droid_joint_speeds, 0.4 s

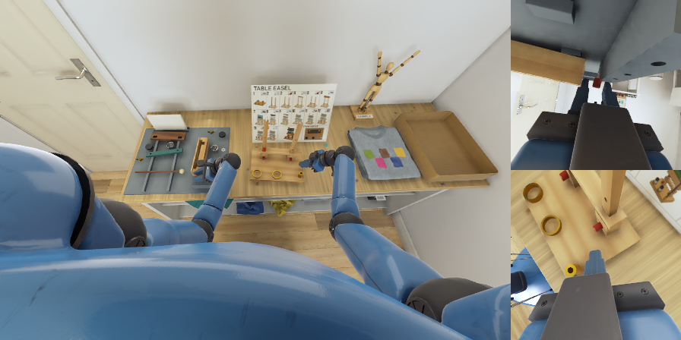R joints 4 24 62 38 -81 -85, 604 -116 796, 14 60 -79, 97 -23 0, 0. L joints -3 6 81 -53 -101 -77, 424 372 806, -19 79 -58, -97 -23 0, 27. Torso joints 685. Base. Camera 94 14 1593, 47 10 -88, 21 -98 0

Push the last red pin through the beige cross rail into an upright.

[0.00, 0.00, 0.00, 0.00, 0.00, 0.00, 1.00, 0.00, 0.00, 0.00, 0.00, 0.00, 0.00, 1.00, 0.000, 0.000, 0.000, 0.000]
